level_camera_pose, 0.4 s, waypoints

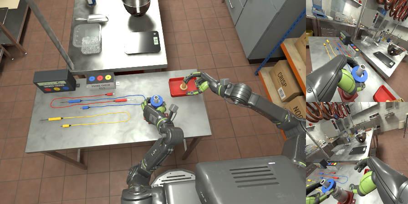R 147 761 448, -82 56 -7, -9 -1 100, 47, tips 15 16 124, 24 77 125, 6 77 125, -10 40 66, -21 39 60. L 4 808 393, 20 58 79, 97 0 -25, 50, tips 16 -14 124, 23 -78 125, 6 -79 125, -10 -43 55, -22 -42 51. Base. Camera 995, -1 90 44, 100 1 0
R537690362418556493491499600047t500500500i500500500m500500500r500500500l500500500 L501702348520558579597500475050t500500500i500500500m500500500r500500500l500500500 B500500500

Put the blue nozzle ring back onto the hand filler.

Ri500501500 L501708348499558581600500501035t502456486i499523495m499521494
